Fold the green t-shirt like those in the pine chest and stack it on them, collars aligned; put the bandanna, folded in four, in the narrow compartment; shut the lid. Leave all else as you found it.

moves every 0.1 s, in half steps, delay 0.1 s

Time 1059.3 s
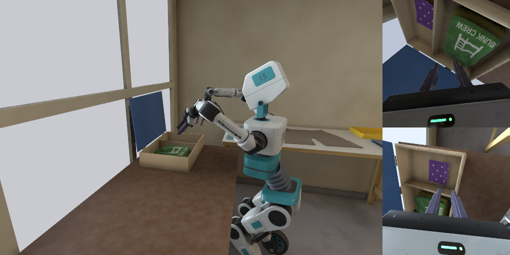C516 R512604645470595498593528476028e605549664 L473604598445573541509554416044e520550496

R507480470 L455478445495520524503e503534430
R506480470502502500500 L453478445495518524500e499544433
R506482470502502500500 L451480447493518524500e500550436
R505482468502500502500 L452480449494520526500
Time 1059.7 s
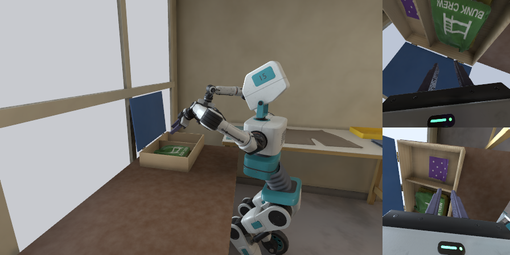C516 R514600639470595500593529476028e605546660 L463599585439564547486549414047e521557480

R505482468502500502500 L451478454496520526504
R503484469 L450478458495520524500
R504486470504500499500 L450482462493520524500
R504488470 L452482470494518526500
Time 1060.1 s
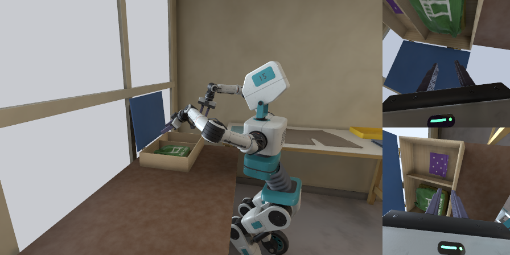C516 R515596631469595502592530476028e605543656 L453594575436554554464541416051e522568469

R502486471502502502500 L453482476496518526500
R502488473502502502500 L453484482501520524500
R502492471 L452484486506520525503
R500492471502500502500 L450484489508518525500
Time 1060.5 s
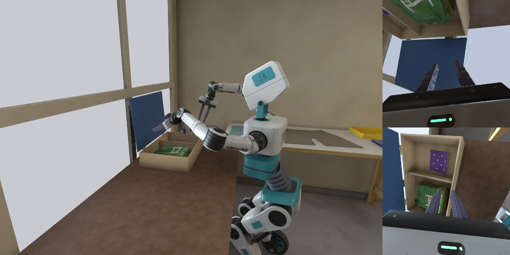C516 R515593624469595505592531476028e604540651 L441590569435542564443529423051e523576462

R500490473 L449484491510518524504
R500492473 L447484493510518524500
R500494473502500500500 L444484496508518525500
R500494473502500502500 L443486501506518525500
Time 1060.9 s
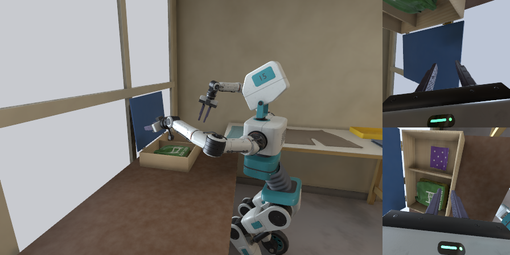C516 R515592619468595506592533477028e604538648 L431587567438527574430523433055e522580462

R498494474 L445486502508516525500e469550527
R498496474502502502500 L446488504508516525500e465554537
R499496476 L444492508508518525500e464548549
R498498484 L464492506506512517500
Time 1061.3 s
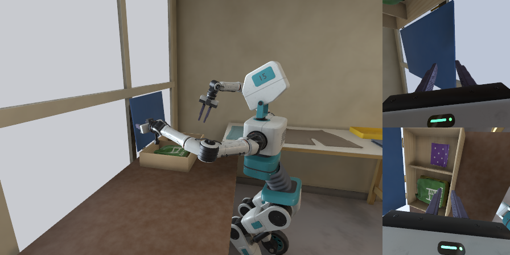C516 R515590613467594508591534477028e603537644 L418584567445513582418512443055e515590469

R499500496 L488496503504504507500
hold
hold
L489504517
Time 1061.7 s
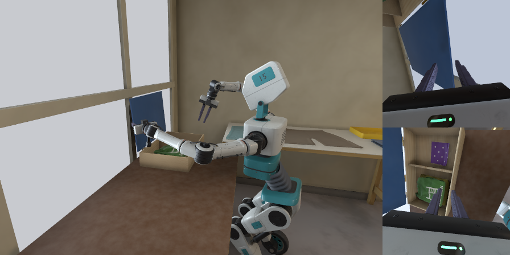C516 R515590611467594508591534476028e602536642 L414583568449506586415508449055e512594474

L478504532498500502500
L475504536
L478502532
L482502529
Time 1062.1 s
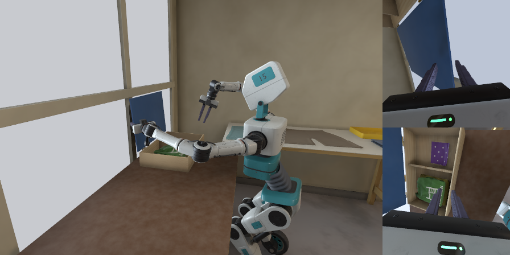C516 R515590611467594508591534476028e602537642 L410584573449506586414507449055e509594480

L484502528500500500497
L485502526
L488502521
L494500512
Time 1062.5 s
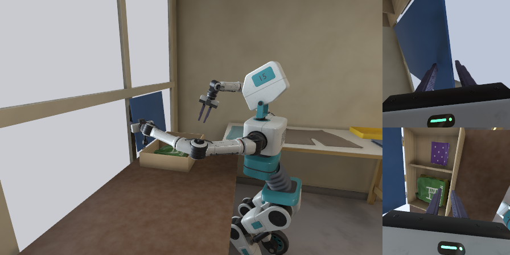C516 R515590611467594508591534477028e602537642 L406584579449506586414507449055e506594487

hold
L500500500
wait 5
L500498498
hold
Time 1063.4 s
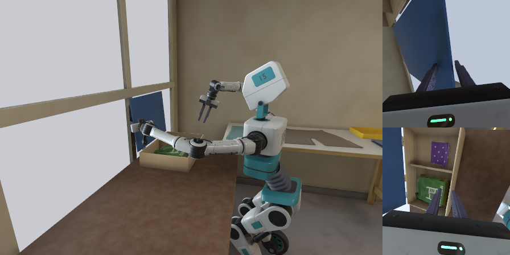C516 R515590611467594508591534477028e602537642 L405584581449506586414506449052e505594489

hold
hold
L498500498500500500495
L496500499500500500489
L496500499
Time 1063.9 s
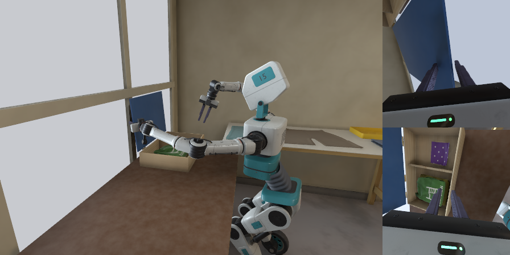C516 R515590611467594508591534476028e602537642 L405584581449506586414506449052e505594489

L498500498500500500488
L505500497498502502500
L513498495497504505500
L519498494495506507500
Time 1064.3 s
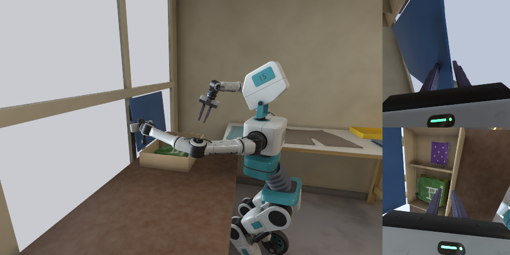C516 R515590611467594508591534476028e602537642 L405584580449506586414506449040e505594489

L523498493496508509500
L527498494494508510500
L531498493494508512496
L533498492495510513500
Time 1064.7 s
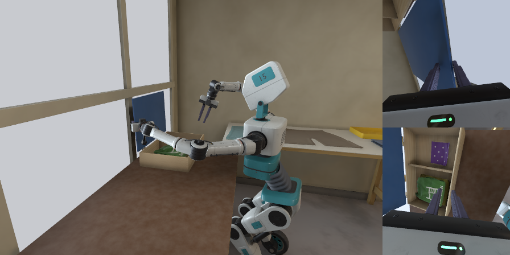C516 R515590611467594508591534477028e602537642 L409584578453506588412498453040e507594485

L533500492493512514494
L537502492493512516500
L539504491493512516500
L541506493492512518500
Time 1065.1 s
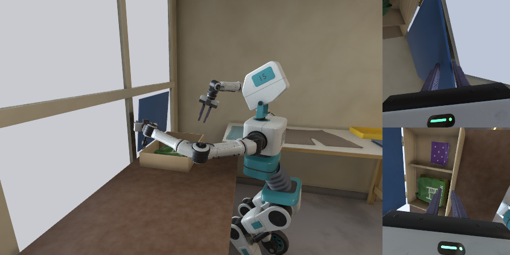C516 R515590611467594508591534477028e602537642 L417584576460506591409486461034e509596480

L539508491492512520496
L539510491492512520500
L534512488492510520500
L534514488492510520500
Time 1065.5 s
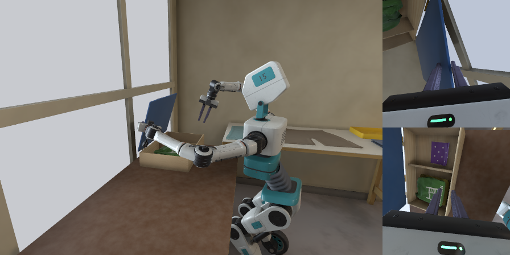C516 R515590611467594508591534476028e602537642 L426586575467506594409471470030e511598475

L536516488492510520495e511500477
L535516490493512522500
L532516489493512522500
L532520489493512522500
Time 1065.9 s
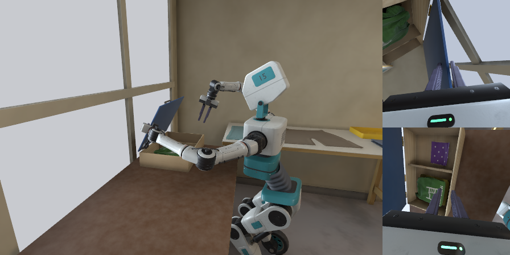C516 R515590611467594508591534477028e602536642 L434589572474507596413455480025e515599470

L531520491493510524497
L531522491495510524500
L528524489495508524500
L526526490495506524500
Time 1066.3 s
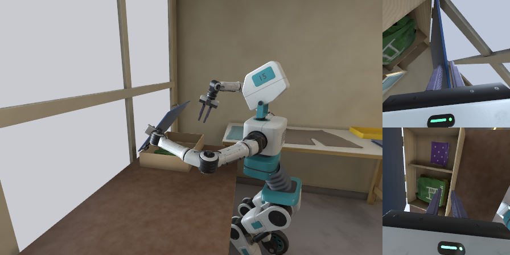C516 R515590611467594508591534477028e602536643 L441594570481508598422439490023e517601466

L526526490497506523497
L525526492497506523500
L523526493495506524500
L521528493495504524500
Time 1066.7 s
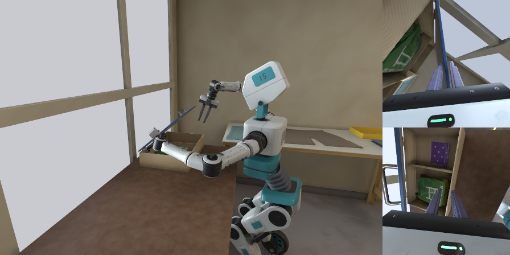C516 R515590611467594508591534476028e602536643 L448600568485508599434425496020e521603462

L521530493497504523497
L519530492497506523500
L515528493497506521500
L513526495499504521500
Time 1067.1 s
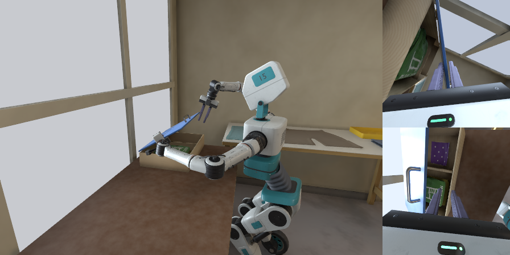C516 R515590611467594508591534476028e602536643 L453607567488510599448414502017e523604459

L511524495501504520500
L509522496498504519500
L509522496498502517497
L507520496499502515500
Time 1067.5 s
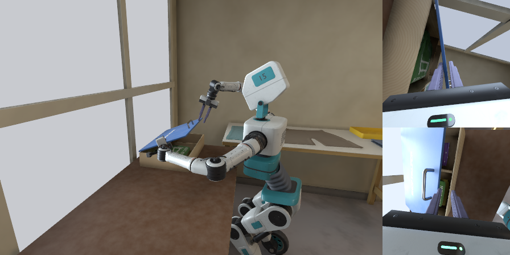C516 R515590611467594508591534476028e602536643 L456613566491510599463407506017e525605457

L505516497501502512500
L503512497500502510500
L501508496500502508500
L502506498
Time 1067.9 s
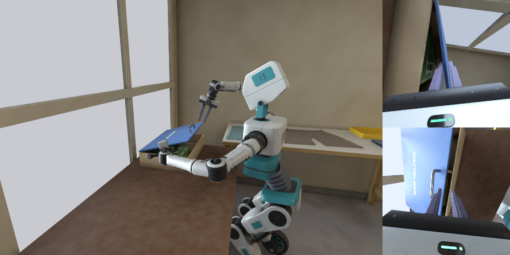C516 R515590611467594508591534476028e602536643 L458618566492510599472404507015e526606457

L500504498500500502500
L500500498500500502500
hold
L498496500500500500500
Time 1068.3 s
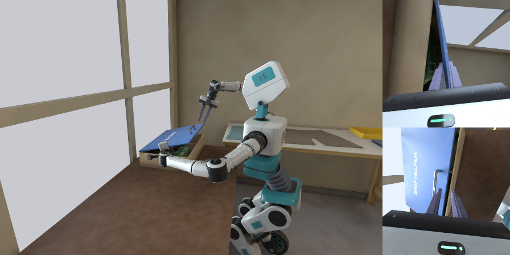C516 R515590611467594508591534476028e602536642 L458619565492510599475403508015e526606457

hold
hold
R479506505500500500503
R458510512
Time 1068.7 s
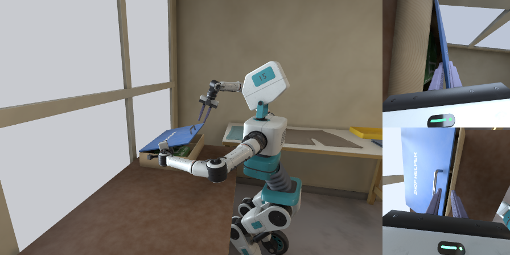C516 R513590611467594508591534477028e601537642 L458619565492510599475403508015e526606457

R452514513500500498500
R458516512500500498504
R465518508
R471520507
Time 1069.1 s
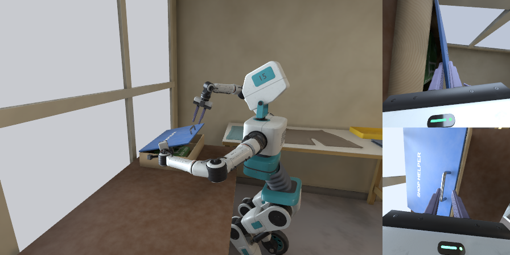C516 R505594614469595508592532476032e594541639 L458619565492510599475403508015e526606457

R477524507500500500500
R481526506
R484528504
R488532503500500498500
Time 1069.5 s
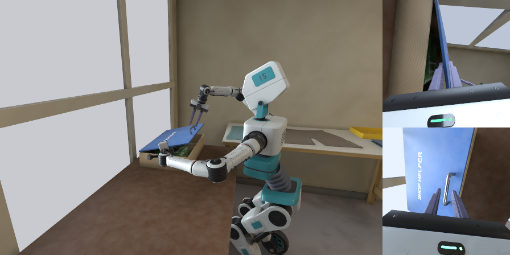C516 R500599615469595508592532476032e590545638 L458619565492510599475403508015e526606457

R492538502
R496536501
R498522502
hold
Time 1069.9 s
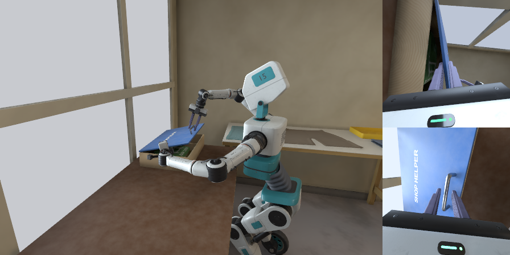C516 R498607615470595508592531476032e588547639 L458619565492510599475403508015e526606457

hold
R502500498
R502500498500498500493
hold
hold
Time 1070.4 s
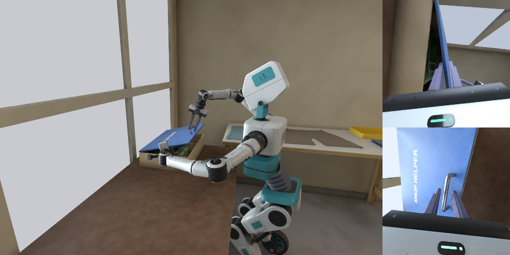C516 R498607615470595508592531477032e587548640 L458619565492510599475403508015e526606457

hold
R500500502500502500493
hold
R500500500500500500493
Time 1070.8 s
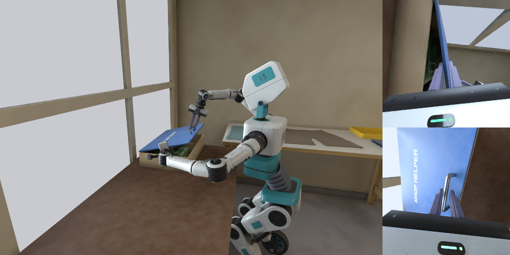C516 R498607615470595508592531476019e587548640 L458619565492510599475403508015e526606457

hold
R502500498500500500495
hold
hold
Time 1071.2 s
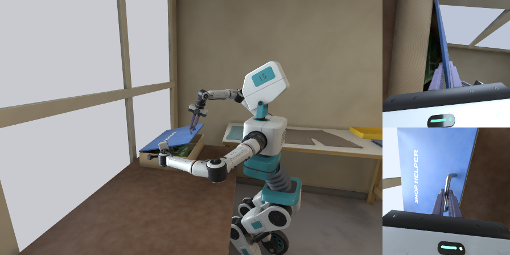C516 R498607615470595508592531476011e587548640 L458619565492510599475403508015e526606457

hold
R503500497500498498496 L498496500500500500505
hold
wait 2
L502500500
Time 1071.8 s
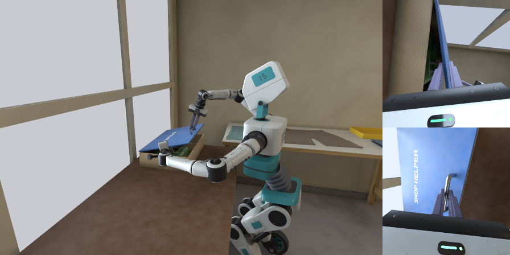C516 R498607615470595507592531476012e587548640 L458619565492510599476403508021e526606457

hold
L502498500502500500505
hold
hold
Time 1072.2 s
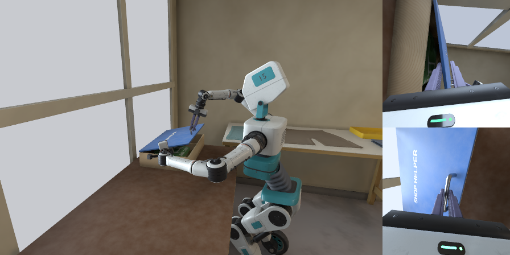C516 R498607615470595507592531476011e587548640 L458619565492510599475403507026e526606457

L500502500
L501502494
L501500487
L503496475500500500503
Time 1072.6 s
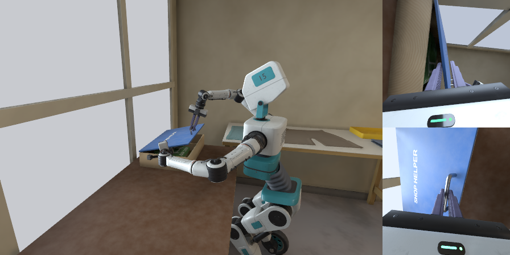C516 R498608615470595507592531476011e587548640 L458619565492510599475403507026e526606457

L504496462
L504496456500500500504
L504496454
R502498498500498502500 L502492454500500500505
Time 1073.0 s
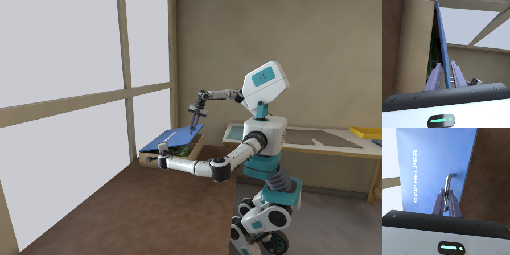C516 R498608615470595507592531476011e587548640 L459618556492510599475403507030e529604453

R502502498501498506500 L502490456
R503508497502500508500 L503488460500500500505
R505514497502500508500 L504486462
R507520496502498508500 L504484464500500500505
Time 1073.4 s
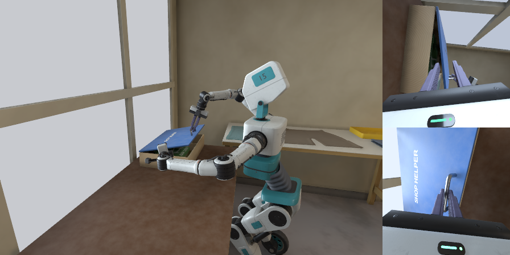C516 R499610615466594508591535476012e589547641 L460616547492510599475403508040e533600450

R509522496502498508500 L502484465
R507524496502498510500 L501484469500500500505
R507526496504498509500 L502484473
R507526496504498509500 L501484479500502500503
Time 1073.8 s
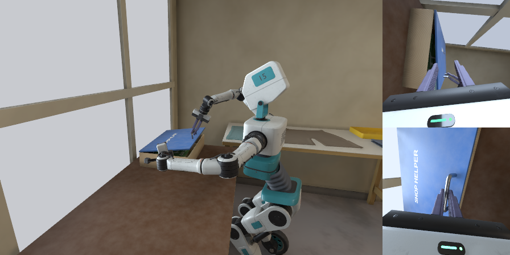C516 R500615615459591510588542477012e592545644 L460612540492510599475403508050e536597448

R507526496502498508500 L500486482
R505522497502498508500 L501488485500500500503
R504520499504500507500e506488492 L502490489
R504516499503500505500 L501494496
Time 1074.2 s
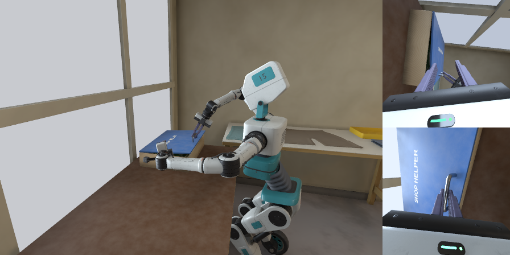C516 R501621614453587511585549478012e595544646 L460609536492510599475403508056e537596447

R503514497503500503500 L500498498
R502512498503498503500
R502508498503498503500
R502506500
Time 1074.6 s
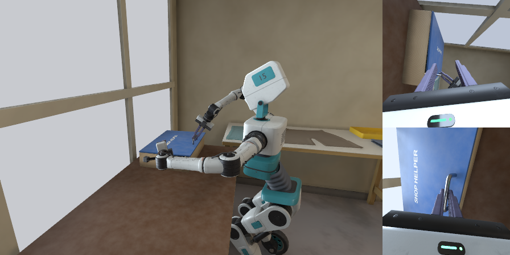C516 R502625614449585513582552478012e595542644 L460609536492510599475403508056e537595447

R502506500500498502500
R502506500
R500504500502500502500
hold
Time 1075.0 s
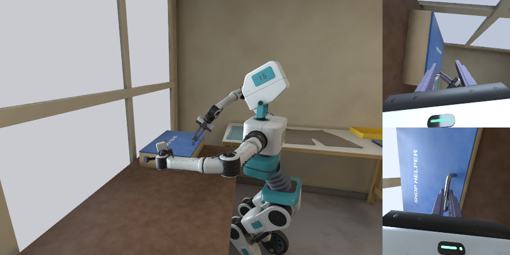C516 R502626614448584513582554479012e596542644 L460609536492510599475403508056e537595447

R500504500
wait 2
R500504500500498500508
hold
R500504500500498500510
R500504500500498500508
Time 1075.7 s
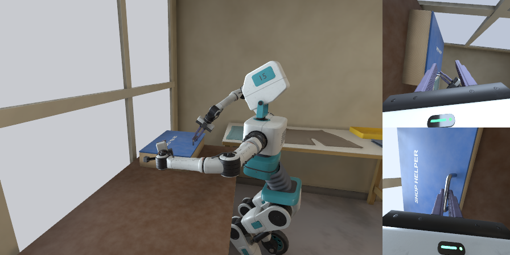C516 R502626614447584513581554479011e596541644 L461609536492510599475403508056e537595447

hold
R500500500
R500498500500500500507
hold
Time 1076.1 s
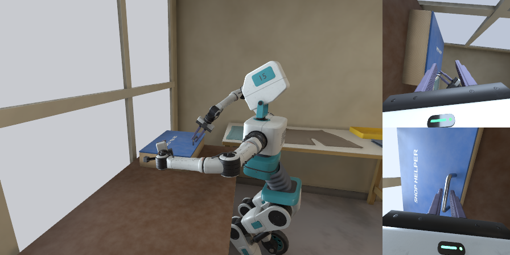C516 R502627614447584513581554479019e596542644 L460609536492510599475403508056e537595447

R500498500
hold
hold
hold
R506492499 L500500500500500500517
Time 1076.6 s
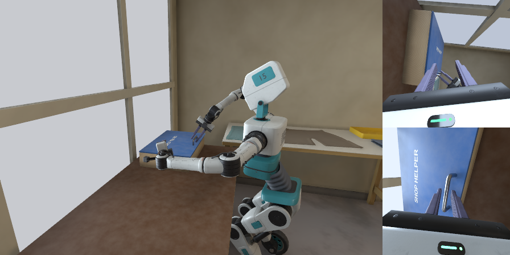C516 R502626614447584513581554479028e596542644 L460609536492510599475403508056e537595447

R514478497500500498500
R521462495499500496500 L500500500500500500534
R529450491499500496500 L500500500
R537450492498498492526 L500500500500500500536
